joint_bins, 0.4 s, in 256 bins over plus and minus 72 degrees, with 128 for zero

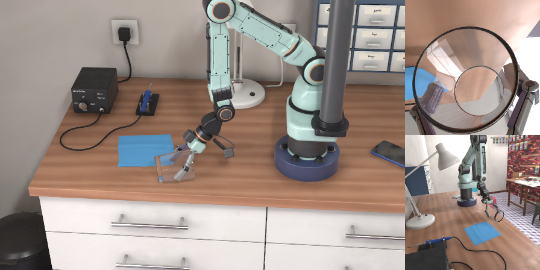R joints -14 48 1 141 -1 -48 -3, 338 94 36, 61 18 -77, -28 96 0, 74. Camera 124 1484 1046, 9 -83 -54, -100 -9 -1

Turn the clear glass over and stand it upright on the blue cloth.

128 113 128 133 128 138 129 174
